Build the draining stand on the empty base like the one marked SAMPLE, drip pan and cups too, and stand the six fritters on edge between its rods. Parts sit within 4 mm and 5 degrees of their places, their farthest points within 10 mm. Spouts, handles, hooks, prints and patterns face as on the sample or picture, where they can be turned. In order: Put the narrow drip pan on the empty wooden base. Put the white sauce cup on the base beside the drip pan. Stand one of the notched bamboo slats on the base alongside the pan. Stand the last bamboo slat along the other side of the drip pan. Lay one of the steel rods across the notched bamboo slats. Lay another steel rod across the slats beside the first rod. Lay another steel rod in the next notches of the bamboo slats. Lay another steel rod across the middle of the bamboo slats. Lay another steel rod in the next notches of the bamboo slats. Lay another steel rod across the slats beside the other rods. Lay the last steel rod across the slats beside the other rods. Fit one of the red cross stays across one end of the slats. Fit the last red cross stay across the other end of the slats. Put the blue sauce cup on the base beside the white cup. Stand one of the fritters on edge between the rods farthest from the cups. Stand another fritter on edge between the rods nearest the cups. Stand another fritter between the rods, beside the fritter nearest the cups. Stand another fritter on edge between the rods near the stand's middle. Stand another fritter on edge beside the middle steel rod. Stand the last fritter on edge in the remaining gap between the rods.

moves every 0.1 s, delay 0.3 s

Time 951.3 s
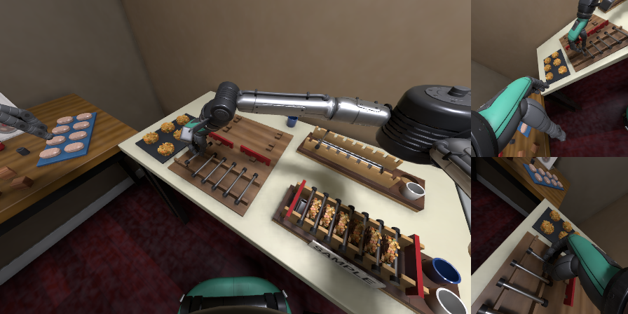C548 R475589337500600500417500556005t515538624i523557625m506557625r490541559l478540554e574536299 L400550298500600501459501409096t515512623i521394624m504394625r487393622l472396602e383512193

R557493506500502500500e544499474
R557494506500502500500e540499473
R557494506e537499471
R558494506500501501500e533499470
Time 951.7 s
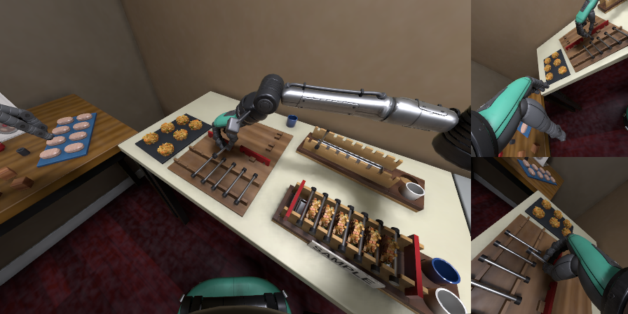C548 R497586339498600501418498557005t515538624i523557625m506557625r490541559l478540554e592534291 L400550298500600501459501409096t515512623i521394624m504394625r487393622l472396602e382512193

R558493506501502500500
R558494506501502500500
R557494506
R557494506500501501500
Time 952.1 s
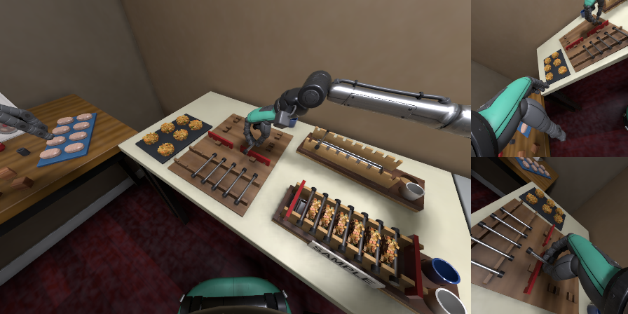C548 R523584342497600502420497559005t515538624i523557625m506557625r490541559l478540554e611534277 L400550298500600501459501409096t515512623i521394624m504394625r487393622l472396602e382512193

R557494506500502501500
R558495506
R557496506500502500500t500505499m500496498r500501500
R557498506
